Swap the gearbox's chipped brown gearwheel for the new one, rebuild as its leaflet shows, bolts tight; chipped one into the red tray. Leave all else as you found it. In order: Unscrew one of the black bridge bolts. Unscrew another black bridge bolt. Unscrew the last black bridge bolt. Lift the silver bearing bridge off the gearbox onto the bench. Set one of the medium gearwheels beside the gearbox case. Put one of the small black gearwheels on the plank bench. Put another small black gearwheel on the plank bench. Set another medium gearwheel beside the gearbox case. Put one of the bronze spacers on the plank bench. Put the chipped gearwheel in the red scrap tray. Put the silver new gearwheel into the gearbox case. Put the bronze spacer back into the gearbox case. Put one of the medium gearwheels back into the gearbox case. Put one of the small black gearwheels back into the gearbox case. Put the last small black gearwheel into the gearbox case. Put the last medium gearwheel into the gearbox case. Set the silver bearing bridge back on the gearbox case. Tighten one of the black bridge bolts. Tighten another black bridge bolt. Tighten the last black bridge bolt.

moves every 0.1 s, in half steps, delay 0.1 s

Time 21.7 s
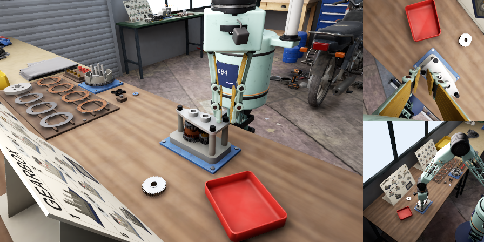C530 R528574383500600500401500516022e544389444

R500500498500586500500
R500500500500586500500
R500500500500586500500
R500500500500586500500
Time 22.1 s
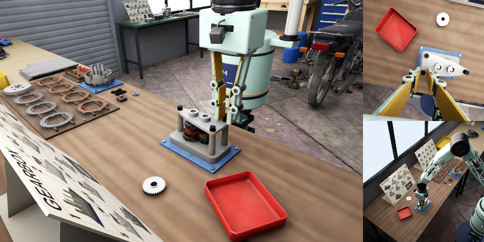C530 R528574383500600500430500571022e544389444

R500500500500584500500
R500500500500584500500
R500500500500586500500
R500500500500586500500
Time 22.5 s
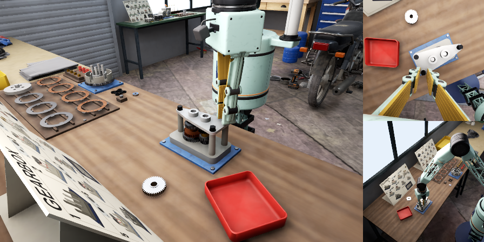C530 R528574383500600500484500599022e544390444

R500500500500584500500
R500500500500584500500
R500500500500586500500
R500500500498586500500
